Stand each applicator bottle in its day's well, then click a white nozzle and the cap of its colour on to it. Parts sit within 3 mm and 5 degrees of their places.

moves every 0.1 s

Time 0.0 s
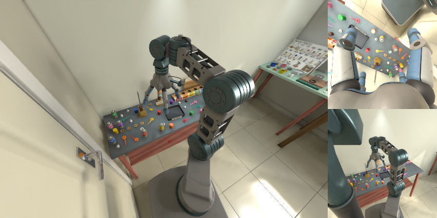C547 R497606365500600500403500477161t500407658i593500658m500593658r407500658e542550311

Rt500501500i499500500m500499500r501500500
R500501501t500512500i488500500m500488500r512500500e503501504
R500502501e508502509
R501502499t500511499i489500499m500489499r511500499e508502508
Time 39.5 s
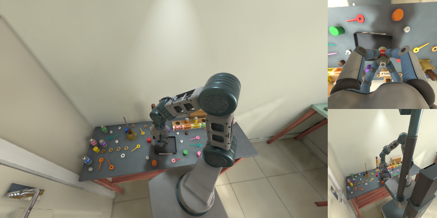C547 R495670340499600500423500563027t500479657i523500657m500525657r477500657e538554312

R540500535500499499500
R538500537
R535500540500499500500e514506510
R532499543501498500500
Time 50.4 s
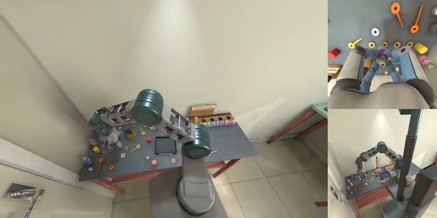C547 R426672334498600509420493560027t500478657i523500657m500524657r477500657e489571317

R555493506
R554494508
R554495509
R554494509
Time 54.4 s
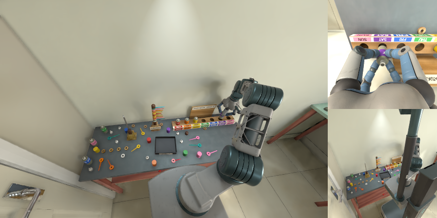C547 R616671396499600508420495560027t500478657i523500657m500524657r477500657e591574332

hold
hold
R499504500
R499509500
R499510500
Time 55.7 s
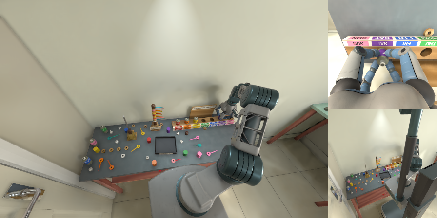C547 R615680396499600508420495560027t500478657i523500657m500524657r477500657e592578334

hold
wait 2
R500501500t500504499i493500497m500494498r506500498
R500502500t500499500i501500500m500499500r501500500
Rt500498500i502500500m500502500r498500500
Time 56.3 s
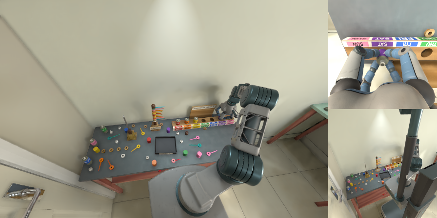C547 R616681396499600508420495560029t500477657i524500657m500525657r476500657e592578335

Rt500496500i504500500m500504500r496500500
Rt500496500i504500500m500504500r496500500
hold
Rt500498500i502500500m500501500
Rr499500500
Rt500499500i501500500
Rt500499500r499500500
Rm500501500
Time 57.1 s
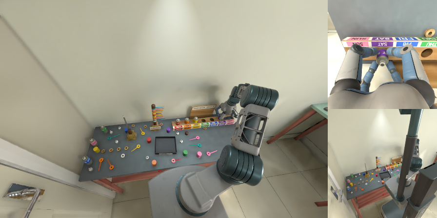C547 R616681396499600508420495560039t500471657i529500658m500529657r471500658e592578335

R500496500
R500491500
R499485500
R499481499
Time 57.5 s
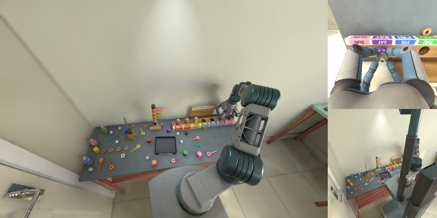C547 R615676396499600508420495560040t500471657i529500658m500530657r471500658e592577334

R496481499
R492483498
R484485497
R477487495
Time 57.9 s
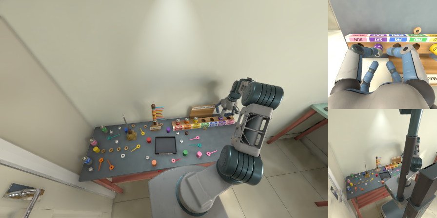C547 R610669395499600508420495560040t500471657i529500658m500530657r471500658e589572331

R467490493
R458493491
R451495488e479486486
R447497485e478487484
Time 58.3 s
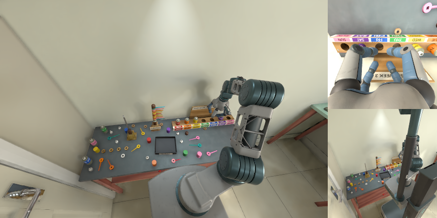C547 R592667391499600508420495560040t500471657i529500658m500530657r471500658e581565326

R447498481
R447498481500500501500
R447499481
R447499480500500501500
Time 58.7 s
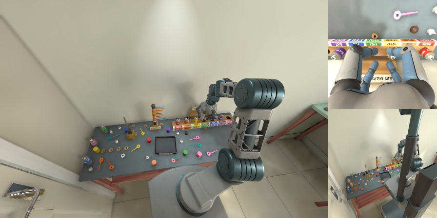C547 R569666382499600509420494560040t500471657i529500658m500530657r471500658e571559319

R447499480
R448499480500500501500
R448500480
R448500479500500501500
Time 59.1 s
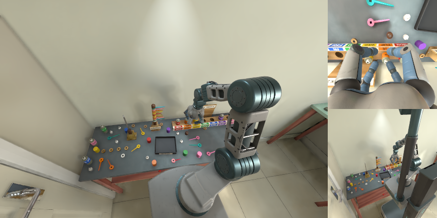C547 R547666374498600509421493560040t500471657i529500658m500530657r471500658e563555314

R448500479
R448500479500500501500
R448500479
R448499479500500502500e485501497
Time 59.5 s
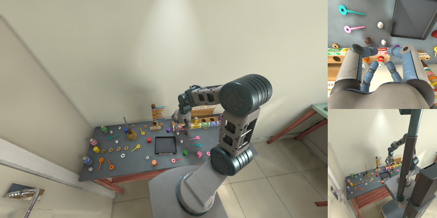C547 R524666364498599510421492561040t500471657i529500658m500530657r471500658e555553311

R448499479
R449500478
R447501479
R448500480501500501500
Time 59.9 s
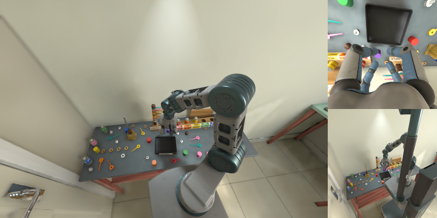C547 R502666355497599510421491561040t500471657i529500658m500530657r471500658e546554311

R448499480
R447500480
R447501482500499501500
R447500483
